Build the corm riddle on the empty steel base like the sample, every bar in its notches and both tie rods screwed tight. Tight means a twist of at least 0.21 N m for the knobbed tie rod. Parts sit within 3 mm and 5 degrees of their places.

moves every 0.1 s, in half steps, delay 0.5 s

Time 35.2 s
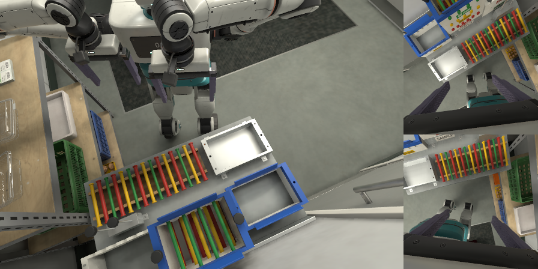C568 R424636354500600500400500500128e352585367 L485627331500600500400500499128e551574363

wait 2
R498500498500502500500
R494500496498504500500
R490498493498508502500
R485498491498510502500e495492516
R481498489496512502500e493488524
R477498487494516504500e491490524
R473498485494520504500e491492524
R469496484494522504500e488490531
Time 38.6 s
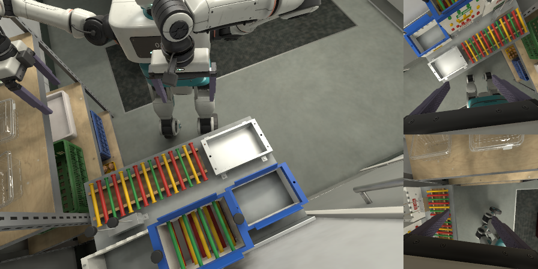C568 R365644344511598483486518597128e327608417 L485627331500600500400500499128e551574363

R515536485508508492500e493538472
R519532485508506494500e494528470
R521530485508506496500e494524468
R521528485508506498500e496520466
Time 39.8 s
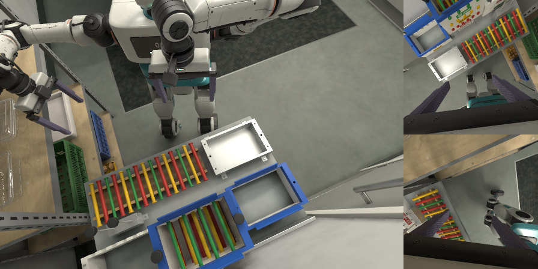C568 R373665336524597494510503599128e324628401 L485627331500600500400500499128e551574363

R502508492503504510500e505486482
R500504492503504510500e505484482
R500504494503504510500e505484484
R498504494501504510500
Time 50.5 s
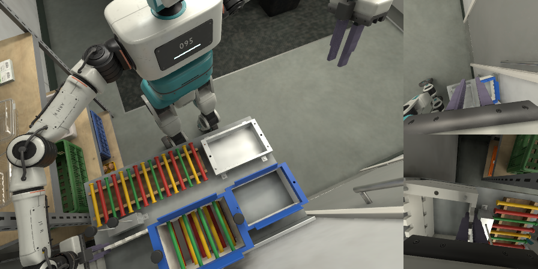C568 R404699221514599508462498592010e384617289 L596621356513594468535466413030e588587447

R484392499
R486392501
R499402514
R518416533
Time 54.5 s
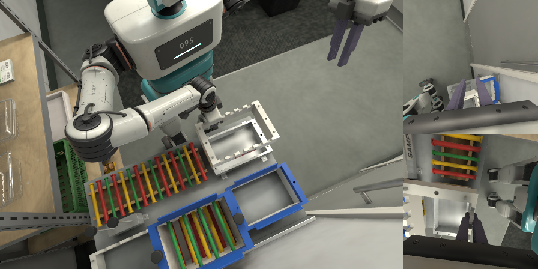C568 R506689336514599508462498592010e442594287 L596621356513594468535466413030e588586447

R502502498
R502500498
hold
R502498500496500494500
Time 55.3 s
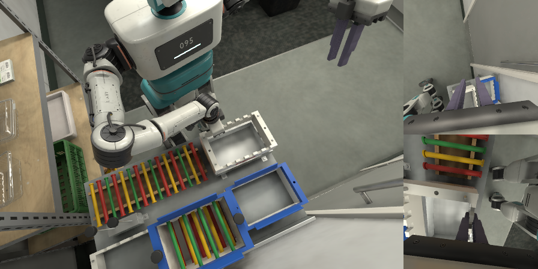C568 R508701334515599508462499593010e446601286 L596621356513594468535466413030e588587447

R502500498498500494500
R504510500
R502518500
R502518500
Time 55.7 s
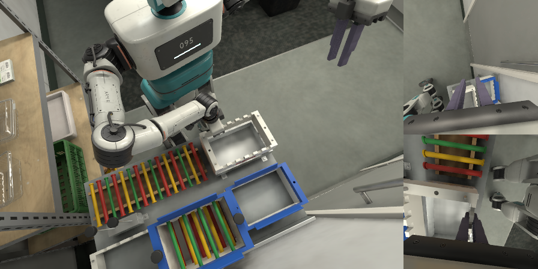C568 R508701335516599507462500592010e446601287 L596621356513594468535466413030e588587447

R502514500
R500508500
R500508500500500500512
R500504500
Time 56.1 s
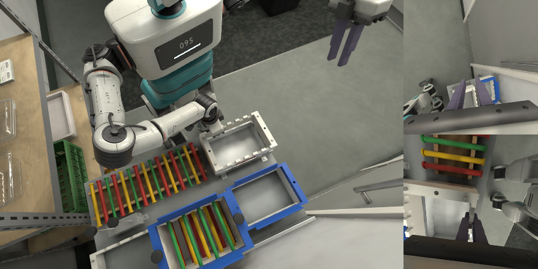C568 R509704335517598507462500592010e447603286 L596621356513594468535466413030e588587447

hold
hold
hold
hold
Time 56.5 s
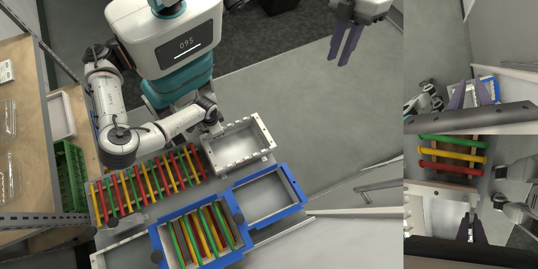C568 R509707334517598506462500592010e448605286 L596621356513594468535466413030e588587447

hold
hold
R494462498
R488424495500498500503e468448500
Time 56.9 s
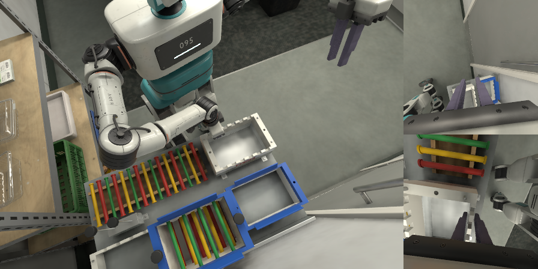C568 R509707335517598506462500592022e448605286 L596621356513594468535466413030e588587447

R486404493500490502500e460438502
R488400493498480504500
R494402492498472504500
R495408490498466504500
R491422480498462504500
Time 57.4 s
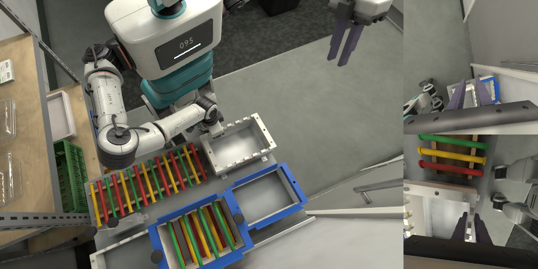C568 R508701334517598506462501592022e444599286 L596621356513594468535466413030e588587447

R482440469498462504500
R472462455498464504500
R467482448496464504500
R467502448496462504500e464512492
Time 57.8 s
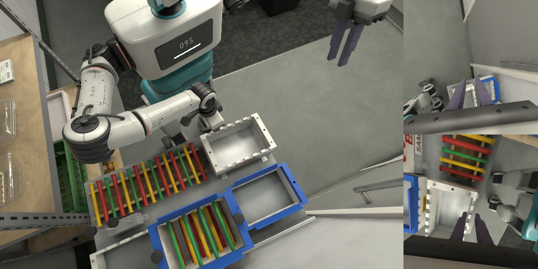C568 R506679332514599508447501585025e436589287 L596621356513594468535466413030e588587447

R469516452496462502500
R476534459496462502500
R480546469494462502500
R480546471494462502500
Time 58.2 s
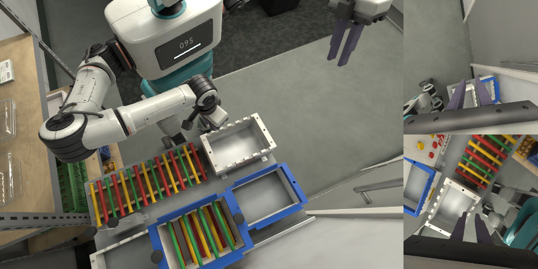C568 R501668325509599510425501566025e427589285 L596621356513594468535466413030e588587447

R474540467494464502500
R470538462496464502500
R466536460496462500500
R468540462494462500500e472516497
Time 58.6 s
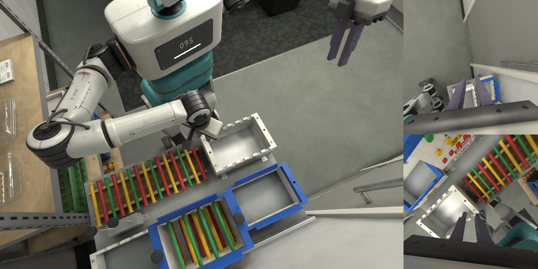C568 R495671316505599509410501544025e422593284 L596621356513594468535466413030e588587447

R472550467494464500500e480518497
R487564485496464500500e498528494
R500574502496464500500e518534493
R511580513494464500500e538534494
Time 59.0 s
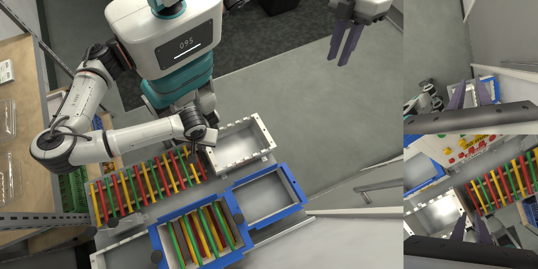C568 R489682307501600506401500513025e416600282 L596621356513594468535466413030e588587447

R515578519496468498500e540534496
R511558515498478498500
R504536508498486498500
R502520502498492498500
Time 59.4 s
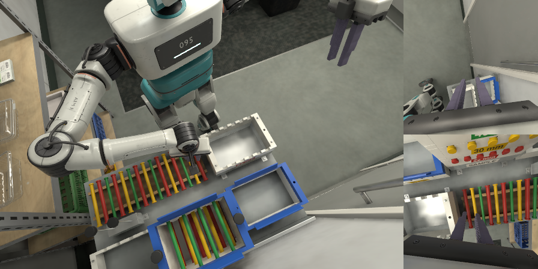C568 R484695302500600503401501485025e415606281 L596621356513594468535466413030e588587447

R502510502
hold
R500500500500500500500
hold
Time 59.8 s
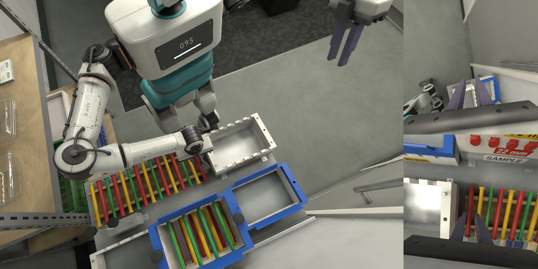C568 R486709305500600500407500464025e422612280 L596621356513594468535466413030e588587447

hold
R498524498
R498548498
R498544500
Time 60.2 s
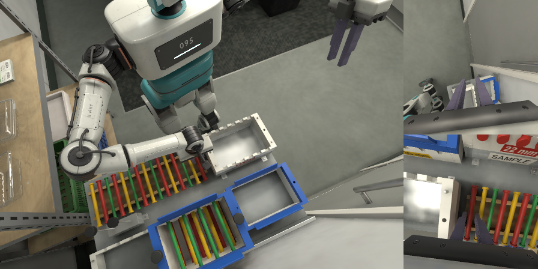C568 R487711305501600500408500462025e422613280 L596621356513594468535466413030e588587447

R500526500
R500512500
hold
hold
R500500500500500500475
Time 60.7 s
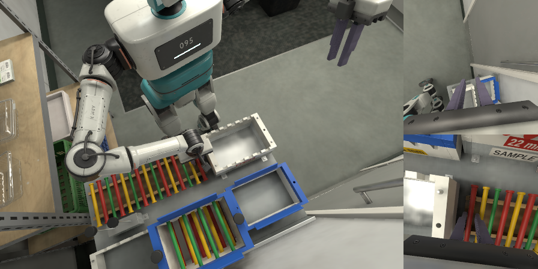C568 R486719305500600500408500462025e424617280 L596621356513594468535466413030e588587447

hold
hold
hold
hold
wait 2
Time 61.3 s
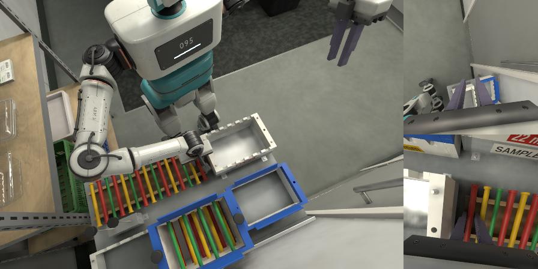C568 R486720305501600500408500462025e424618280 L596621356513594468535466413030e588587447

hold
R498466500
R498430500
R500408496
R504404494502500502500e482448503
R514412503e498450504
R527426517502500502500e518458505
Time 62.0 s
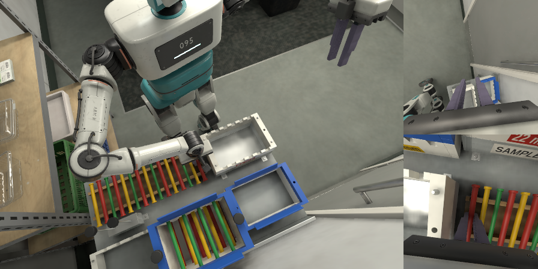C568 R486720305500600500408500462015e423617280 L596621356513594468535466413030e588587447

R550442531504500502500
R572454542 L500500500
R585470546502500502500
R590484543502500500500
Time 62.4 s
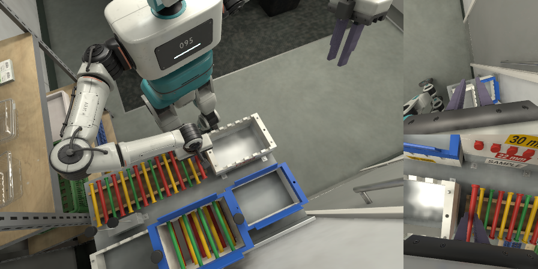C568 R487699304501600500408501462015e420606281 L596621356513594468535466413030e588586447

R592494541504500500500
R594500537504500500500e588506531
R594504535e586510537
R596506535502500498500e584514544
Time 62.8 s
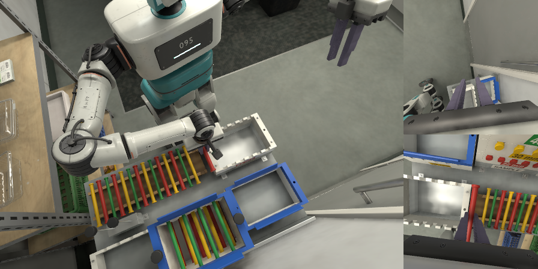C568 R499687312499600502408500462015e435601283 L596621356513594468535466413030e588586447

R596510533504500498500
R594514529
R587520521
R575522516500500498500
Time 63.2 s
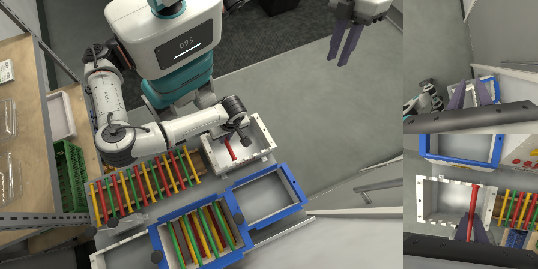C568 R520686321498600505408500462015e456603290 L596621356513594468535466413030e588587447

R548522507
R526520499500500498500
R510514493
R502508496
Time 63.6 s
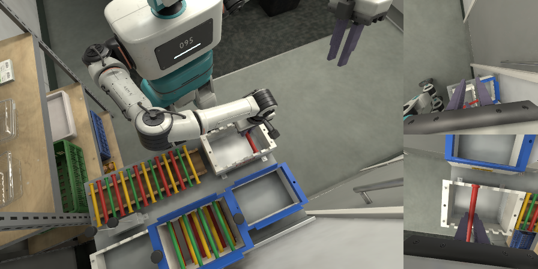C568 R541689328497600507408500462015e474609303 L596621356513594468535466413030e588586447

R500504498
hold
hold
hold
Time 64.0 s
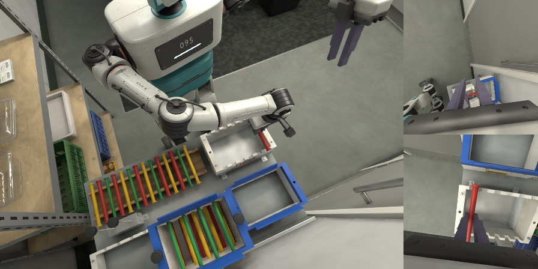C568 R550693330498600508408501462015e480613308 L596621356513594468535466413030e588587447

R500508502
R502514502500500502500
R502514500
R502512500
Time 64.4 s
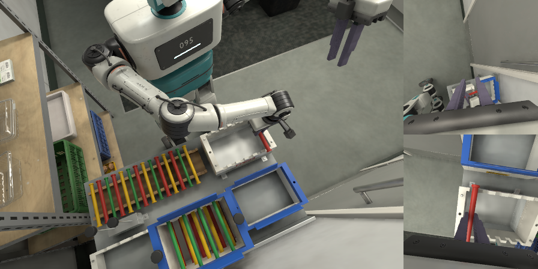C568 R550694329498600508408501462015e479613308 L596621356513594468535466413030e588587447

R502512502
R502510502
R500510502
R498510504498500498500
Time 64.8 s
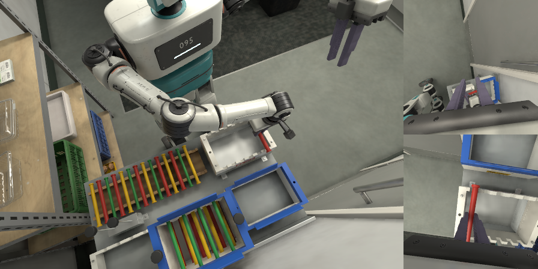C568 R551696330497600508408500462015e480615309 L596621356513594468535466413030e588587447

R498514504494500496500
R500516500492500496500
R500514498492500496500
R500512498492500498510
